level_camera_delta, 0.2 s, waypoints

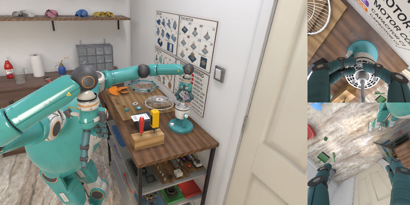R -176 442 555, 2 100 0, 15 0 99, 126, tips 0 -75 146, 12 74 147, -12 74 147. L 223 641 1320, -4 100 4, 89 6 -46, 14, tips 0 17 129, 12 -13 131, -12 -14 131. Base. Camera 821, 1 44 90, 100 -3 0

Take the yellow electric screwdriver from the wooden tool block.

R500500500i500500500m500500500 L501469500500500500501t500499500i500498500m500500500 B500500500
